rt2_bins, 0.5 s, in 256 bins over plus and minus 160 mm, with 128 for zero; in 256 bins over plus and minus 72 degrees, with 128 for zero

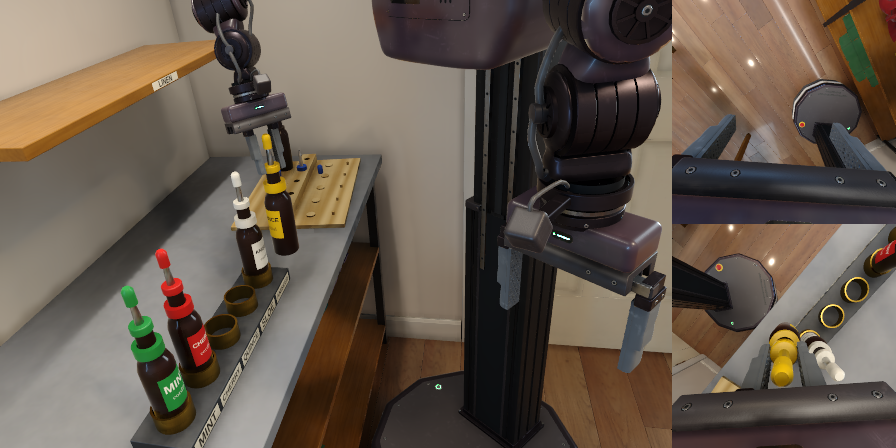R 296 -243 281, 2 24 -97, 100 -10 0, 29. L 336 365 297, 0 0 -100, 0 -100 0, 110. Base. Camera 705 550 637, -49 -72 -49, -79 61 -11

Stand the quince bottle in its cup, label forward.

0 162 168 128 128 128 186 255 128 128 128 128 128 128 0 128 128 128
